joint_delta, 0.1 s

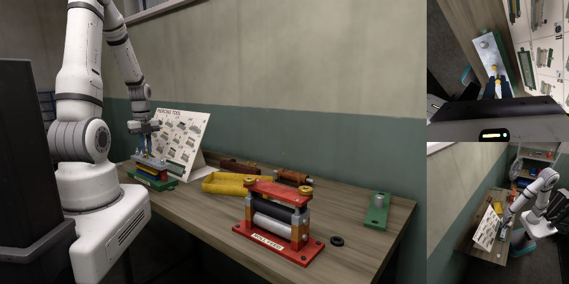R joints -2 15 133 0 33 -38, 427 15 124, 0 0 -100, 65 -76 0, 12. Torso joints 540. Base. Camera -494 -453 402, 95 20 -25, 20 -98 -5

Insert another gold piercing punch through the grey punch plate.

R500520504500478500488 T499 B500500500
